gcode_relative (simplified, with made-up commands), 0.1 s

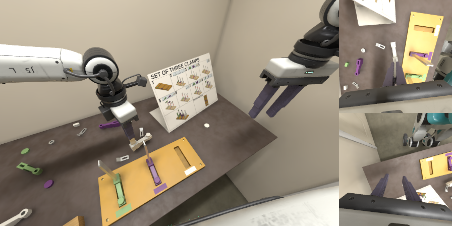R 339 -370 1068, 0 0 -100, 15 99 0, 50. L 422 71 971, 0 0 -100, -86 -51 0, 6. Base. Camera 149 -18 1340, 68 -15 -72, -22 -97 0

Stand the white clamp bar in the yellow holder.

T2 G91 G1 X-2.7 Y-13.2 Z1.2 A0.0 B0.0 C-7.6 S0.0
